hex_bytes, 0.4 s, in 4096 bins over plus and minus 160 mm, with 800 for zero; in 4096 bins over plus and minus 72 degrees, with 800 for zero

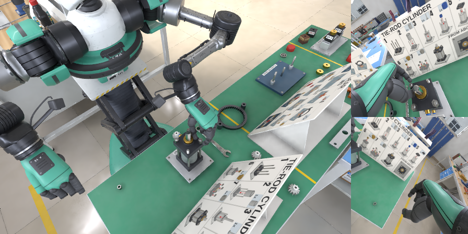R -295 519 195, -1 100 1, 71 2 -70, 21, tips 15 21 124, 15 72 125, 6 43 74, -10 40 66, -21 39 59. L 32 579 346, -9 99 -13, -80 1 60, 9, tips 14 -29 124, 15 -64 126, 7 -43 70, -10 -40 62, -22 -39 57. Base. Camera 733, -6 80 60, 100 8 0

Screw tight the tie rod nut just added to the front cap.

800800800800800800C708008008008008008008008008008008008008008008007FD80580180B8067AEE7880E7FB7FD80080080080180180E80280882E8017F880D800800800
